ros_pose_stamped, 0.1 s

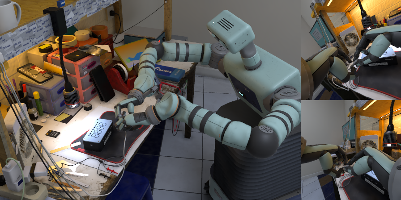R 741 63 119, 26 82 -51, 94 -8 34, 0, tips 13 31 104, 14 45 105, 6 38 53. L 748 82 105, 33 -37 -87, -94 -2 -35, 7, tips 14 -25 91, 15 -54 92, 5 -36 62. Camera 959 904 780, -30 -78 -55, -93 36 -2
right_pose: {position: {x: 0.7411, y: 0.0629, z: 0.1195}, orientation: {x: -0.583, y: -0.646, z: -0.449, w: 0.204}}
right_gripper: {position: 0.0000}
right_thumb: {thumb_x: 0.0127, thumb_y: 0.0308, thumb_z: 0.1037}
right_index: {index_x: 0.0142, index_y: 0.0449, index_z: 0.1052}
right_middle: {middle_x: 0.0056, middle_y: 0.0378, middle_z: 0.0532}
left_pose: {position: {x: 0.7485, y: 0.0819, z: 0.1052}, orientation: {x: 0.665, y: -0.701, z: 0.257, w: 0.009}}
left_gripper: {position: 0.0069}
left_thumb: {thumb_x: 0.0144, thumb_y: -0.0255, thumb_z: 0.0906}
left_index: {index_x: 0.0148, index_y: -0.0537, index_z: 0.0915}
left_middle: {middle_x: 0.0050, middle_y: -0.0361, middle_z: 0.0622}

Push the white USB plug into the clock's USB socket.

right_gripper: {position: 0.0002}
right_thumb: {thumb_x: 0.0136, thumb_y: 0.0376, thumb_z: 0.1015}
right_index: {index_x: 0.0154, index_y: 0.0379, index_z: 0.1026}
right_middle: {middle_x: 0.0056, middle_y: 0.0374, middle_z: 0.0534}
left_pose: {position: {x: 0.7488, y: 0.0813, z: 0.1042}, orientation: {x: 0.664, y: -0.708, z: 0.240, w: 0.022}}
left_gripper: {position: 0.0068}
left_thumb: {thumb_x: 0.0145, thumb_y: -0.0248, thumb_z: 0.0905}
left_index: {index_x: 0.0147, index_y: -0.0530, index_z: 0.0913}
left_middle: {middle_x: 0.0050, middle_y: -0.0363, middle_z: 0.0626}
